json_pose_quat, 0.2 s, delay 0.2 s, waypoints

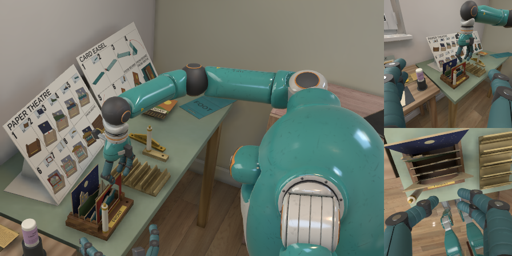R 508 -20 932, 4 -11 -99, -28 -96 10, 29, tips 0 -24 145, 12 23 147, -12 23 146. L 380 292 1051, 62 -78 -8, -78 -62 -4, 126, tips 0 75 145, 12 -74 147, -12 -74 147. Base. Camera 147 896 1790, 14 -81 -57, -97 -23 9
{"right": {"position": [0.508, -0.020, 0.932], "rotation": [0.052, 0.988, -0.140, 0.026], "gripper": 0.029, "thumb": [0.000, -0.024, 0.145], "index": [0.012, 0.023, 0.147], "middle": [-0.012, 0.023, 0.146]}, "left": {"position": [0.380, 0.292, 1.051], "rotation": [0.280, 0.656, -0.332, 0.617], "gripper": 0.126, "thumb": [0.000, 0.075, 0.145], "index": [0.012, -0.074, 0.147], "middle": [-0.012, -0.074, 0.147]}, "base": [0.000, 0.000, 0.000]}

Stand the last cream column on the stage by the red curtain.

{"right": {"position": [0.512, -0.122, 0.932], "rotation": [0.052, 0.988, -0.145, 0.024], "gripper": 0.030}, "left": {"rotation": [0.280, 0.657, -0.332, 0.617]}}
